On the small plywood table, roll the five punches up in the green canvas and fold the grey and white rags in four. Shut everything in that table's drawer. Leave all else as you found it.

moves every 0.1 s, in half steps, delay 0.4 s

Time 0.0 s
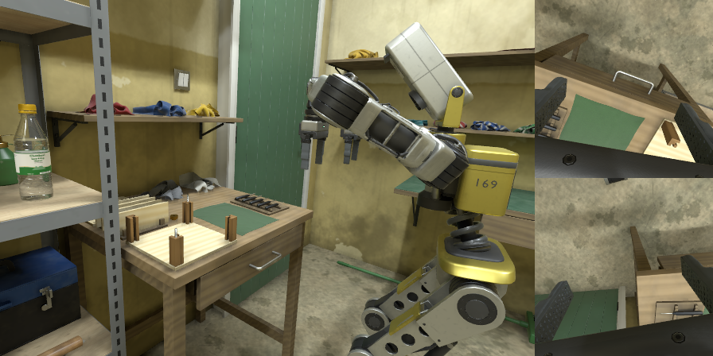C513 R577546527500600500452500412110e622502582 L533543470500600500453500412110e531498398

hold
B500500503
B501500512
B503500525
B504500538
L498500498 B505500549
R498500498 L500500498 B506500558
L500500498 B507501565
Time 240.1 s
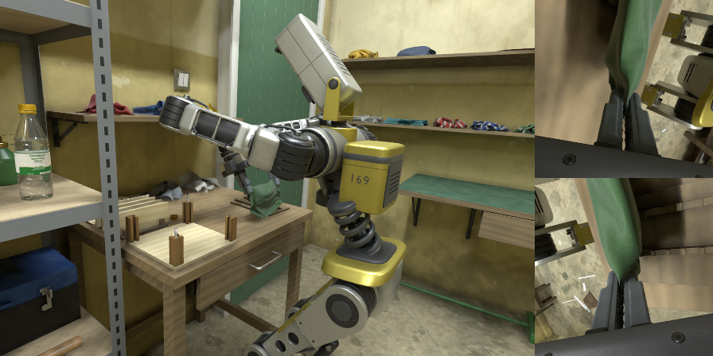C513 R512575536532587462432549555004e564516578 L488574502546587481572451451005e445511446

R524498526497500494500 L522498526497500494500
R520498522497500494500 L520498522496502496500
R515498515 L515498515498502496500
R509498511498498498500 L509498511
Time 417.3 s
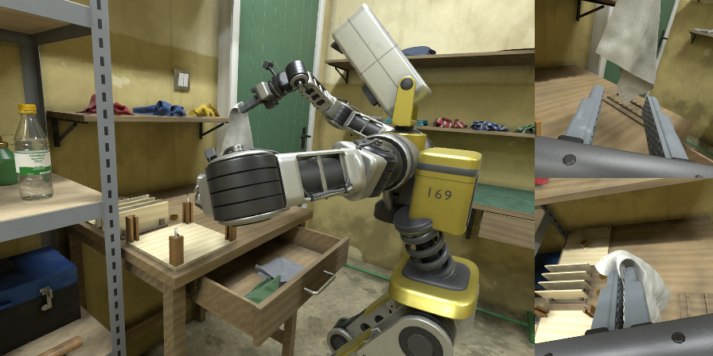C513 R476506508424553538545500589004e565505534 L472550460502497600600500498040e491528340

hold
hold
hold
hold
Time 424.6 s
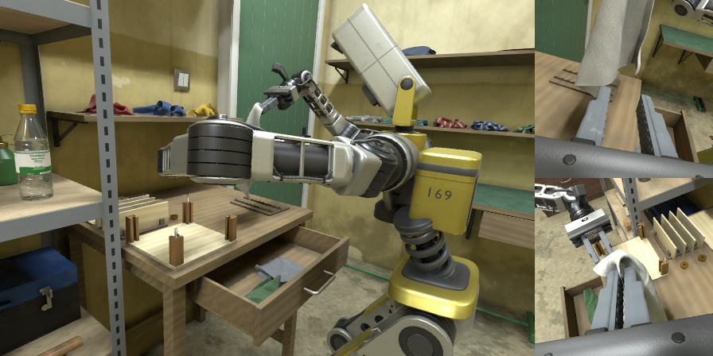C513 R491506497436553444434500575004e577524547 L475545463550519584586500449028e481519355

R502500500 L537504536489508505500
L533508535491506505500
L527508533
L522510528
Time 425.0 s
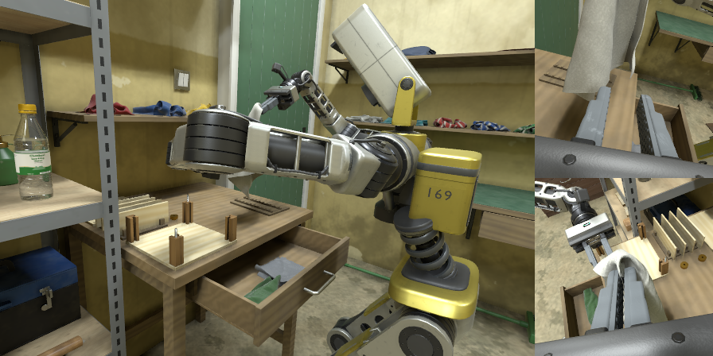C513 R491506497436553444434500575004e577525547 L481545469554527580583501444028e479515360

L516510522
L511506515
L505502509
hold
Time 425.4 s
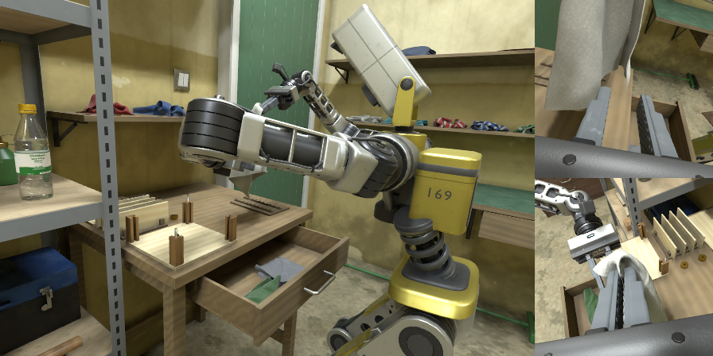C513 R492506497436553444434500575004e577525547 L487547476556531577581500441028e477513366

hold
hold
L504502502
L507504509
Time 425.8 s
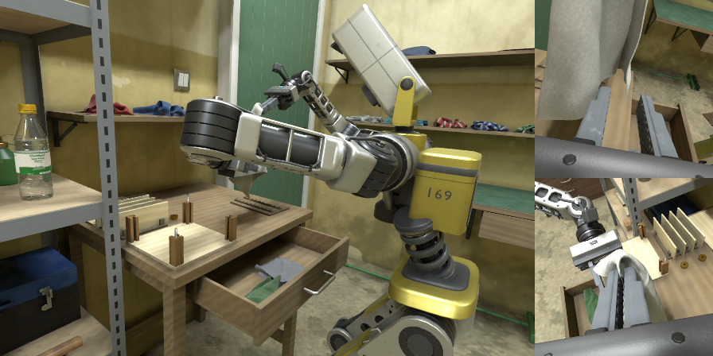C513 R492506497436553444434500575004e577525547 L488548478556531577581500441028e476513368

L513504515
L516506520
L518506522
L516506522e496492522
L512504517e496494518
L509504511
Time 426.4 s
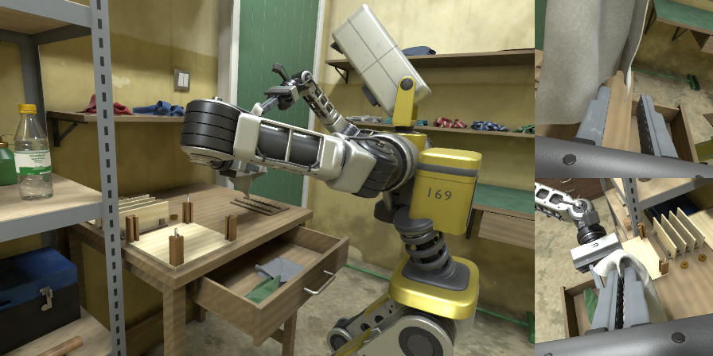C513 R492506497436553444434500575004e577525547 L490548480556531577581500442028e475513370

L506502505
hold
hold
hold
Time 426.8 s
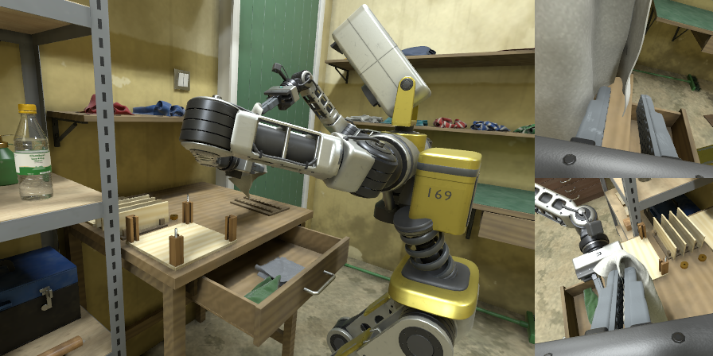C513 R492506497436553444434500575004e577524547 L493550484556531577581500441028e474512374

L500500500500500500472
hold
hold
hold
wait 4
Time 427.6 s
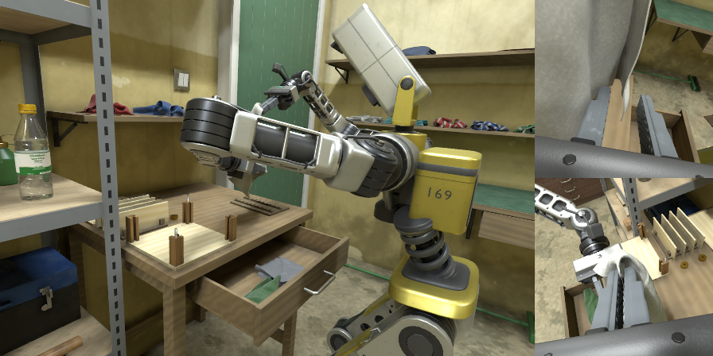C513 R492506497436553444434500575004e577525547 L494550485556531577581500441028e474513374

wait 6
R500500500500502500500 L496498500500502502500
R500500500500504498500 L494498497
R502502498500506498500 L490496495499502506500
R504502498502508498500 L489494493499502508500
R506502499502512496500 L485492491499504510500
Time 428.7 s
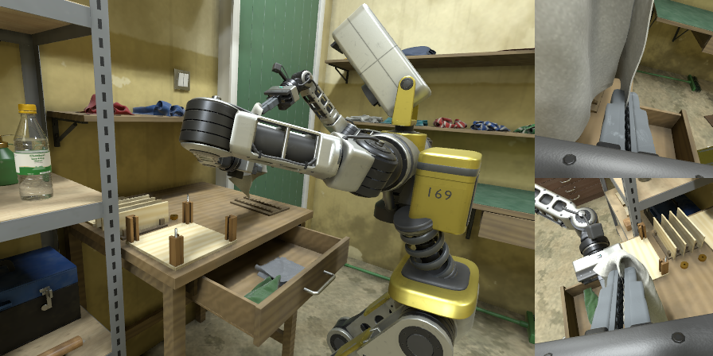C513 R492506497436553444434500575004e577524547 L494550485556531577581500441002e474512374

R506502501502514496500 L481490488499504510500
R506502499502516496500 L477488488499504512500
R506502499503518494500 L475488488499506516500
R508502499503520494500 L475488486499506516500
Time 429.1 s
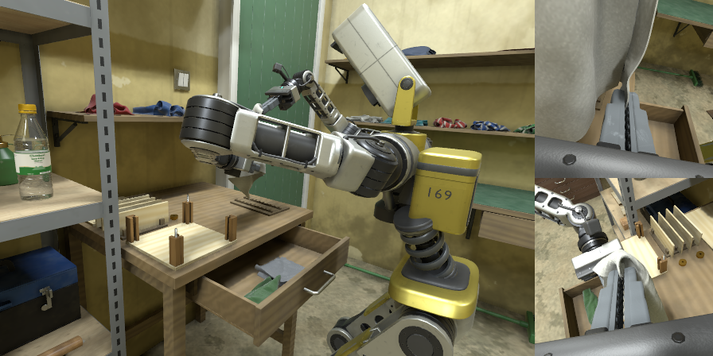C513 R492506497434554448438501579004e578523548 L492549484556534576580504440002e475511373

R508502499503520494500 L475488486499506516500
R508504499503520494500 L473486486499506516500
R508502499503520494500 L473486486499506516500
R510504499503520494500 L473488486499506516500
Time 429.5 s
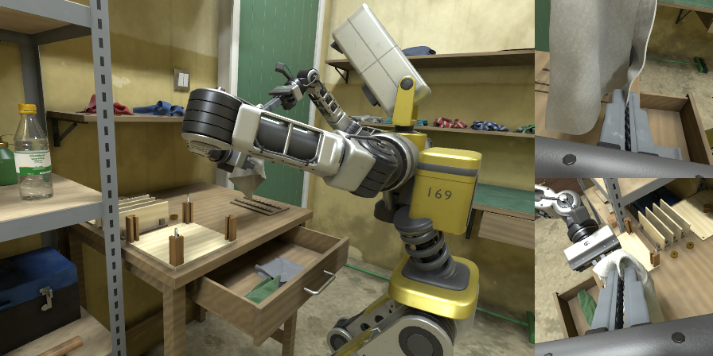C513 R493507496430558458449501586004e580520548 L486546481555540573577511437002e476508373

R510504499503520494500 L475488486499506516500
R508502499503518494500 L475488486499506516500
R508502499503518494500 L473486486499506516500
R508504499503520494500 L473486487499508516500
